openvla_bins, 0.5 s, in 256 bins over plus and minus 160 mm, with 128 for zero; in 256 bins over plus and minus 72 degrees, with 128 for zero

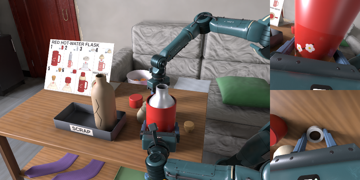R 121 49 1103, 4 87 49, 82 -31 48, 51. L 97 131 800, 16 -43 89, 99 5 -15, 105. Base. Camera 596, -4 -87 -48

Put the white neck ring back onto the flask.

126 79 99 128 128 128 94 128 128 128 128 128 128 221 128 128 128
